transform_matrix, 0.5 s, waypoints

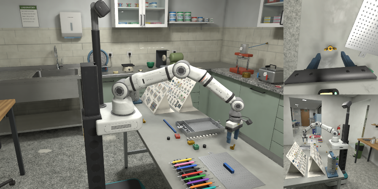R 649 -372 64, 0 0 -100, -93 -36 0, 68. Base. Camera -203 -1333 713, 27 91 -30, 96 -28 0
matrix: 0.357 -0.934 -0.003 0.649 -0.934 -0.357 -0.001 -0.372 0.000 0.003 -1.000 0.064; gripper: 0.068
base: 0.000 0.000 0.000

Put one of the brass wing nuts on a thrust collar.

matrix: 0.352 -0.936 0.004 0.651 -0.936 -0.352 -0.008 -0.378 0.009 -0.001 -1.000 0.060
